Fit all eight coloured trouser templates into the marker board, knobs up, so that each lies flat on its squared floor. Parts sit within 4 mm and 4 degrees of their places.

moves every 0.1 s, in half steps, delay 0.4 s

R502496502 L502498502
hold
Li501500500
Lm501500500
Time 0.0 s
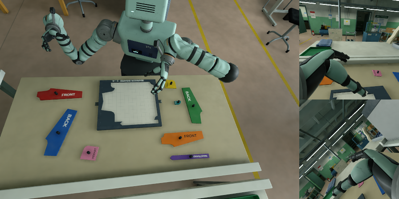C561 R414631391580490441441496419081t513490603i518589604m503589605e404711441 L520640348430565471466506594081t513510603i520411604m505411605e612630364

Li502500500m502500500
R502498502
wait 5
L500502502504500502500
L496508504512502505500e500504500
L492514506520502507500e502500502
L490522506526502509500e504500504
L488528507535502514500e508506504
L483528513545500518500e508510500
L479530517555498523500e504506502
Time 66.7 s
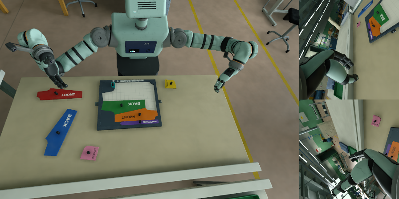C561 R440610326559447439534585460081t513490603i520589604m505589605e394678389 L610652355512596473576508565024t513479604i520442606m506442605e642651437

R529578435583526440500e509480484
R527582443583530440500e511480482
R522586451579536442500e511482484
R518586457575540446500e509482486
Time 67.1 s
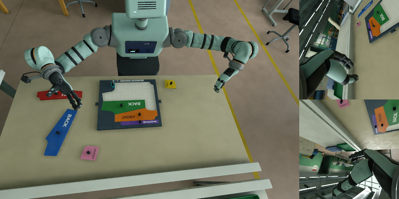C561 R446623309532470410568574500081t513490603i520589604m505589605e395675386 L610652355512596473576508565024t513479604i520442606m506442605e642651437

R516584463571542447500e509482486
R512582469567544449500e509484486
R505576474560546453500e509484488
R501572478554546457500e508486490
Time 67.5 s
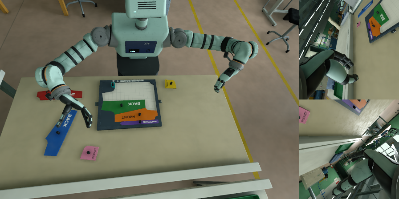C561 R451646295503527404597524510081t513490603i520589604m505589605e397670382 L610652355512596473576508565024t513479604i520442606m506442605e642651438

R499566482550546458500e508486490
R495558486544546462500e506488492
R493550486536544466500e506490492
R491544488531540469500e506492492
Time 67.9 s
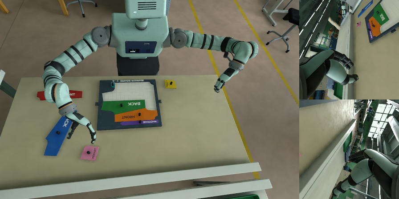C561 R452663289492565424598492483081t513490603i520589604m505589605e398668380 L610652355512596473576508565024t513479604i520442606m506442605e642651437

R488538489527536473500e506492494
R490530492521532477500e506494494
R490524494515528481500e504496496
R490518496511522486500e504498496
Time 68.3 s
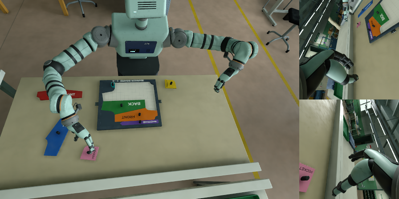C561 R451677286492587451581477446081t513490603i520589604m505589605e399665379 L610652355512596473576509565024t513479604i520442606m506442605e642651438

R492510498508516490500e504498496
R496506500506510494500e504498496
hold
hold
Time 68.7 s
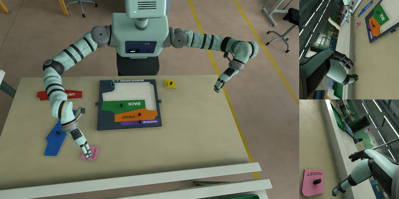C561 R449685284498595467561475424081t513490603i520589604m505589605e400663378 L610652355512596473576509565024t513479604i520442606m506442605e642651438

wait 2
R498498502
R496498502
R498496502
hold
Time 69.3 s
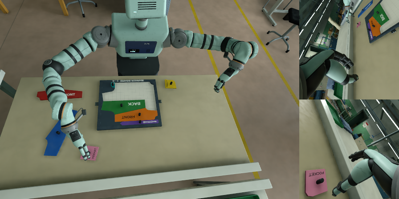C561 R448686284499595470557476421081t513490603i520589604m505589605e400662378 L610652355512596473576509565024t513479604i520442606m506442605e642651438

hold
R500524502512500499500t500501500i500497501m500499500
R498550500524500499500t500506501i500491501m500493500
R498560498530500499500t500511501i500486501m500488500
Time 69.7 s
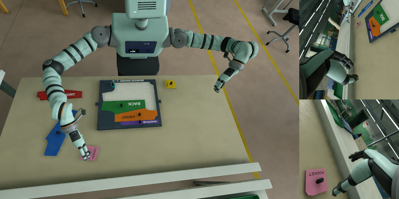C561 R448686284499595470557476421081t513490603i520589604m505589605e400662378 L610652355512596473576509565024t513479604i520442606m506442605e642651438

R500558498530500499500t500515501i500488500m500488500
R500550500526500499500t500513500i500490500m500488500
R500538500518500501500t500512500i500489500m500488500
R500520502510500500500t500512500i500488500m500488500
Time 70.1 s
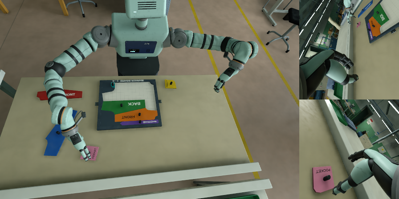C561 R448694284500598482557485419079t513493604i520583606m505586605e402663376 L610652355512596473576509565024t513479604i520442606m506442605e642651438

Rt500513500i500489500m500488500
Rt500505500i500499500m500494500
Rt500509499i500495499m500496499
Rt499500500i500496500m500498500
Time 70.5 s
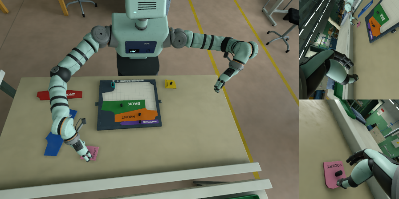C561 R448705284501600500557499418049t513508604i520568606m505570605e409665372 L610652355512596473576509565024t513479604i520442606m506442605e642651438

Rt500503500m500496500
Rt501508498i500496499m500495499
R498498502t502523493i499490497m500489496
R498510502t500499500i500499500m501500500
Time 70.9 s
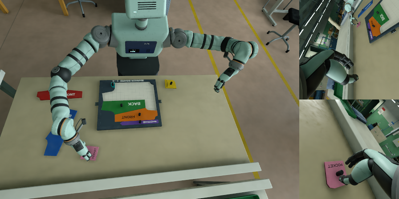C561 R448705284501600500557500418029t513519604i520560605m505561605e410666371 L610652355512596473576509565024t513479604i520442606m506442605e642651438

R500524500498502502500t500504499i500497500m500497500
R500528500t499489503i501505501m500504502
R498524502500500500500t500495502i500501501m500501501
R498514502t500494502i500498501m500497501
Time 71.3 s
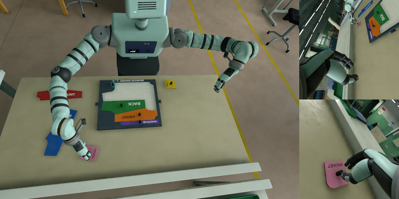C561 R448705284501600500557500418010t514531601i519553604m505554603e410666371 L610652355512596473576509565024t513479604i520442606m506442605e642651438

R500506504
R500502504t500499500i500495500m500495500
Ri500494500m500495500
Ri500494500m500495500
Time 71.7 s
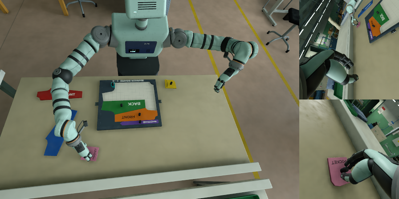C561 R448712283500600500556500417020t513523604i520555605m506556605e411669371 L610652355512596473576509565024t513479604i520442606m506442605e642651438

Ri500494500m500495500
Ri500493499m500495500
Rm500495500
Rt500501500
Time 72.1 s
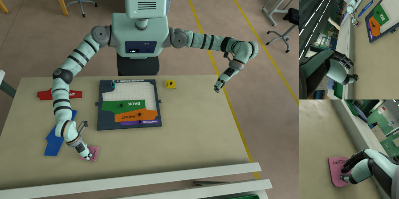C561 R448712283500600500556500417016t513522604i520550606m506550605e411669371 L610652355512596473576509565024t513479604i520442606m506442605e642651438

Rt500506499m500499499
Rt500508498
Rt501509498i499498499m499499498
R500494502t501509498i499496498m499497498
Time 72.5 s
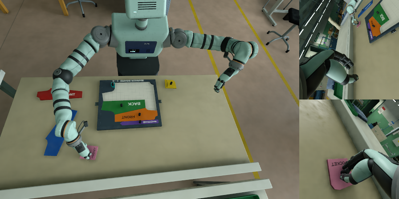C561 R448712283500600500556500417010t513521604i520543605m506545605e411669371 L610652355512596473576509565024t513479604i520442606m506442605e642651438

R500492502i498495498
R500488502t501509498i498494498m500495498
R498484504
R498478504t501509498
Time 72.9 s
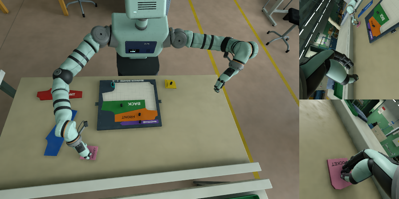C561 R448712283500600500556500417008t513524604i520544605m505545605e411669371 L610652355512596473576509565024t513479604i520442606m506442605e642651438

R500470502i499493497
R500462502t501510497
R500460502t501511497
R500472502
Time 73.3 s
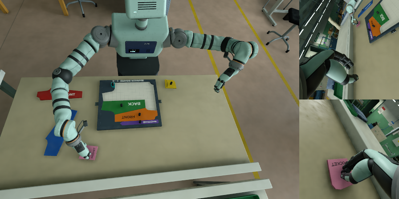C561 R448709283500600500556500417007t513524604i520544605m505544605e410668371 L610652355512596473576509565024t513479604i520442606m506442605e642651438

hold
R498496504
Rt502512497
R500496504
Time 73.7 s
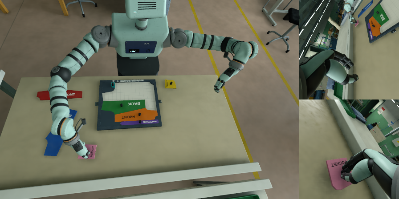C561 R448703283500600500556500417006t512524604i521542605m505544605e410664371 L610652355512596473576509565024t513479604i520442606m506442605e642651438

R508478510500494500500
R519458521500486500500
R544458542500476500500t502510497i497494498
R567470565500466500500
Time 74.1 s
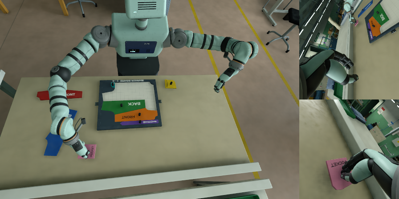C561 R448703283500600500556500417006t512525604i521542605m505544605e410664371 L610652355512596473576509565024t513479604i520442606m506442605e642651438

R580482578500460498500
R584488580502454498500
R584494580502450498500
R586498582502450498500
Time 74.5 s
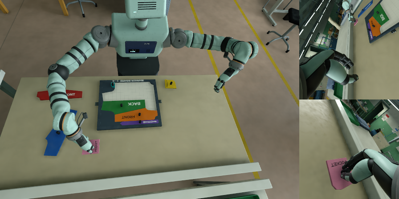C561 R455696290500600499567500426006t513525604i520543605m505544605e408662372 L610652355512596473576509565024t513479604i520442606m506442605e642651438

R586500582502448498500t501509498m500496499
R584500582502446498500
R586500582502446498500
R586500582502446498500
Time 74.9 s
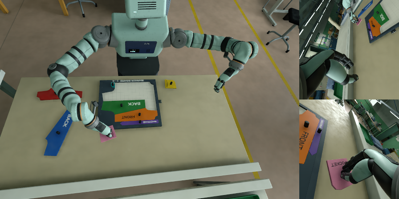C561 R474694307500600499588499453007t513525604i520543606m505544605e407662373 L610652355512596473576508565024t513479604i520442606m506442605e642651438

R586500582502446498500
R586500582502446498500
R586500582502448500500
R584498582500452500500
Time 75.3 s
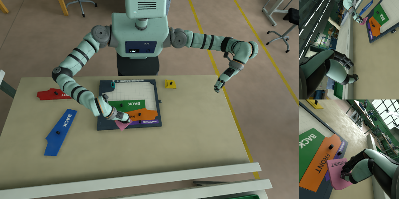C561 R493695324501600500600499492007t513524604i520543606m506544605e412664369 L610652355512596473576508565024t513479604i520442606m506442605e642651438

R584500582500454498500
R582502580502456498500
R571514569502462498500
R553532555500470498500
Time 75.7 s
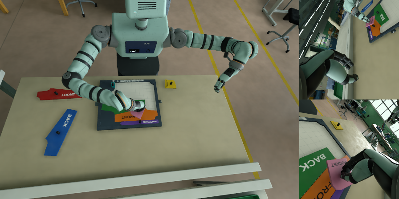C561 R515695344500600501593500535007t513524604i520543605m506544605e429665362 L611652355512596473576508565024t513479604i520442606m506442605e642651438

R531544531500482500500
R509544512
R498528504
hold
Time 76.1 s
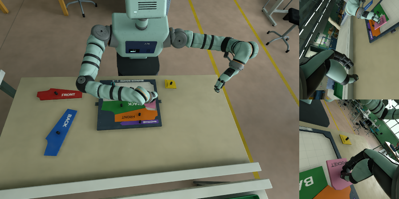C561 R530699358500600502581499559007t513524604i520543605m506544605e442666360 L611652355512596473576509565024t513479604i520442606m506442605e642651438

hold
hold
R494500502501498486500
R492506500501494474500
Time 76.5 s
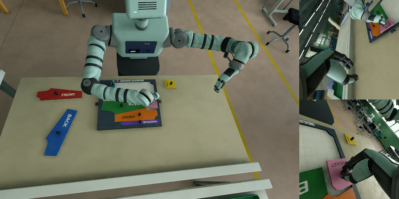C561 R533707360500600502577499563007t513524604i520543605m506544605e446670360 L610652355512596473576509565024t513479604i520442606m506442605e642651437

R492508500501496482500
R496508502
R500506504
R498504502
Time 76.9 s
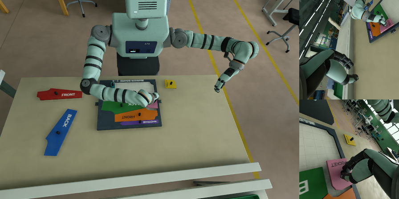C561 R532707360510600502576491565007t513524604i520543605m506544605e443674362 L611652355512596473576509565024t513479604i520442606m506442605e642651437

R492502494
R489500487
R489498487
R492498490
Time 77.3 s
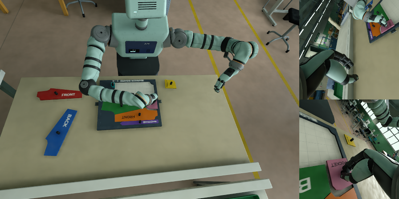C561 R532709360512599503575489565007t513524604i520543605m506544605e442676362 L611652355512596473576509565024t513479604i520442606m506442605e642651438

R496500494500500504500
R498502498500500510500
R498500500497500512500
R498500500498500510500t500506499i499495498m499496498
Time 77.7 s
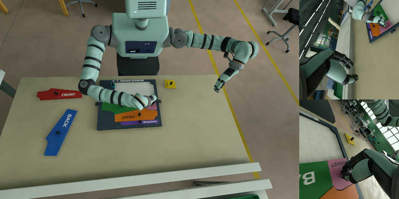C561 R531710357512599503575489565007t513525604i520543606m506545606e441676362 L611652355512596473576509565024t513479604i520442606m506442605e642651437

R498500500500500506500t500502499i500498499m500498499
Rt500499500i500501500m500501500
Rt500498500
Rt500498500i499501500m500502500
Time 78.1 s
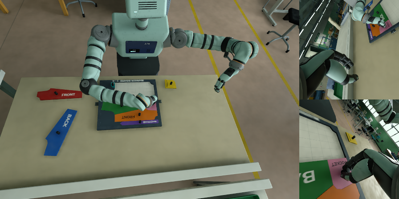C561 R531710357505600502576495565007t513526604i520544606m506545606e443674361 L611652355512596473576509565024t513479604i520442606m506442605e642651437

Rt500497500i499502500m500502500
Rt500494500i500507500m500507499
Rt500493500i500512499m500513499
Rt500496500i500514498m500511499
Rt500501500i500507499m500505500
Rt500503500i500502500
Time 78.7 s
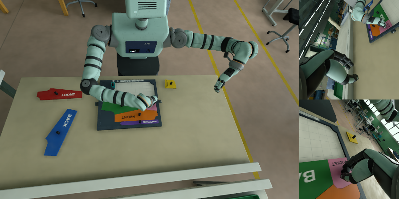C561 R531710357503600502576496565012t513523604i520547606m506548606e444673361 L611652355512596473576509565024t513479604i520442606m506442605e642651437

Ri500498501m500498500
hold
Ri500499500
hold
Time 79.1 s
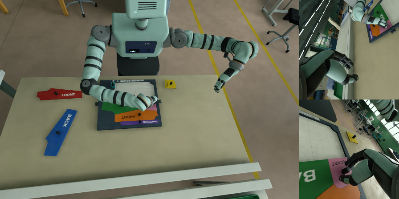C561 R531711357503600502576496565027t513519604i520559605m506559605e444673361 L611652355512596473576509565024t513479604i520442606m506442605e642651437

R498492502
R498468504498500500500
R502440508496502498500
R520432533487504487500
R539438562477508477500
R552454577479510475500
